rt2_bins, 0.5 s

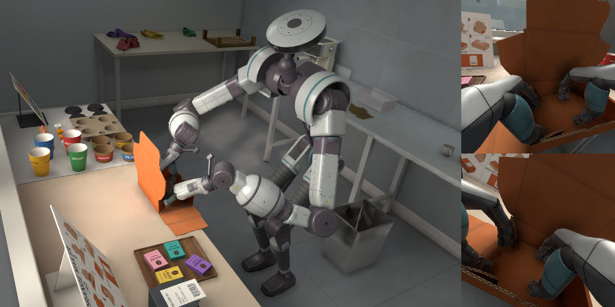R 682 -39 774, 3 11 -99, 100 0 3, 56, tips 22 21 153, 29 97 155, 6 96 154. L 666 70 785, 1 -57 -82, -100 -3 0, 47, tips 23 -25 153, 30 -92 154, 6 -93 155. Base. Camera 1297 1310 1784, -50 -72 -48, -85 52 11

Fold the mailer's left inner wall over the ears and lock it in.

0 128 128 128 128 128 128 104 128 128 128 128 128 128 127 128 129 110 201 131 115 121 144 150 127 128 128 128 128 128 128 128 128 128 128 128
